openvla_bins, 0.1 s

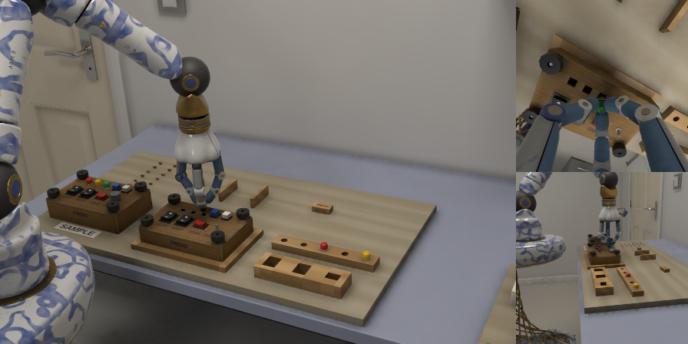R -110 52 1429, 6 90 44, 87 17 -46, 9, tips 0 -13 146, 10 6 146, -10 6 147. Base. Camera 766, -7 -90 -44

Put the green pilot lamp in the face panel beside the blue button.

128 131 129 128 128 128 0 128 128 128 128 128 128 128 128 128 128 128 128
